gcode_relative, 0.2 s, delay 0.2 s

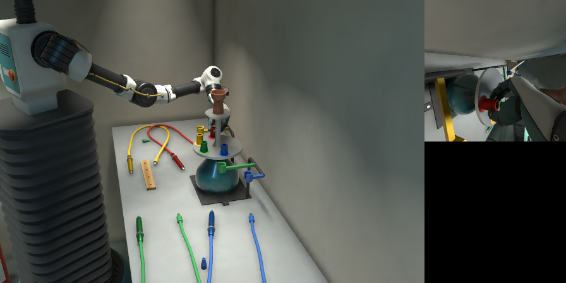R 485 -422 223, -55 -2 -84, 2 -100 0, 19, tips 13 29 124, 24 63 125, 6 62 125, -10 43 56, -22 41 51. Base. Camera -596 -1495 922, 63 63 -44, 71 -70 1

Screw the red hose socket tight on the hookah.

G91 G1 X0.0 Y0.5 Z0.9 A0.0 B0.1 C14.2 S25.1
M100 (index) 0.1 -0.7 1.0
